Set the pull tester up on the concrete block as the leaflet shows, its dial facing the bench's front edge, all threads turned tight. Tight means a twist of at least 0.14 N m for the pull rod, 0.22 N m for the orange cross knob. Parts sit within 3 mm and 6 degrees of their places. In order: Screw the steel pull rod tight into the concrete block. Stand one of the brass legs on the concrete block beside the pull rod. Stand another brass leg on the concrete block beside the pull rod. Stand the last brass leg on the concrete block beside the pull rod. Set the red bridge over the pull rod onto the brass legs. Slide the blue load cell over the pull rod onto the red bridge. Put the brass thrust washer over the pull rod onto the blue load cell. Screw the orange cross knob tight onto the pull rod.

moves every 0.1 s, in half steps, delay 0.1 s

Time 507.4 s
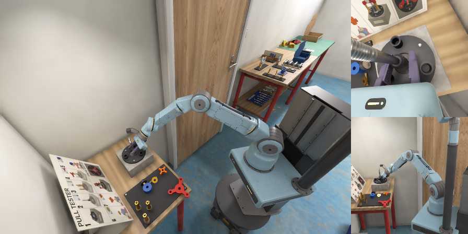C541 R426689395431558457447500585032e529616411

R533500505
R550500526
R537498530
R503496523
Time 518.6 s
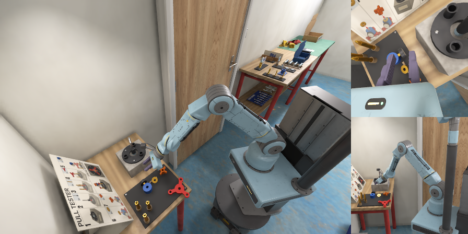C541 R458685361428564473464499593030e543586375

R546514389502480495500e510496448
R544516390502480495500e509500450
R536520397502482495500e505506452
R525524415502486495500
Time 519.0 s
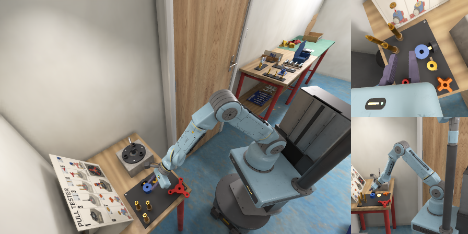C541 R467689337435567464451499587026e545586364

R503526442500492496500
R488524466
R487518486
R495508493
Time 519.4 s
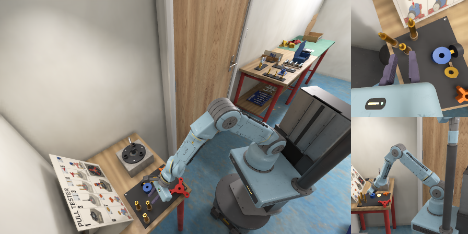C541 R467694329438569462448500585026e542591359

hold
R497500499
hold
R500500500
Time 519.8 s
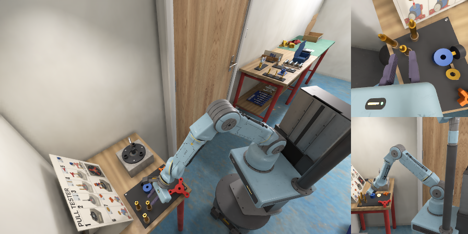C541 R466694328438568462448500585026e542591359

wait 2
R491516493500498500500
R478530485502498499493
R477530482
R487520484
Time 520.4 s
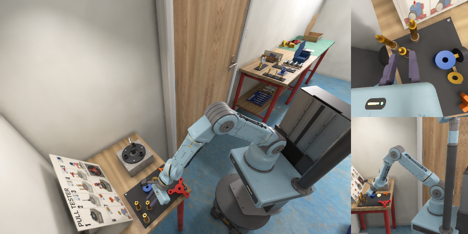C541 R463698326438569462447500585024e539596357

R494512492
hold
hold
R500498500500500500481
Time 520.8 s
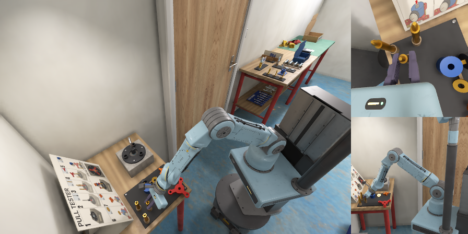C541 R462700324438569462447500585019e538598356

hold
hold
hold
hold
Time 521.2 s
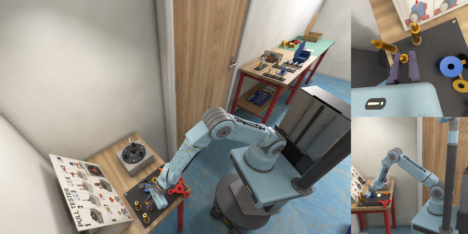C541 R462700324438569462447500585015e538598356

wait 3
R499498503
hold
hold
R499472503
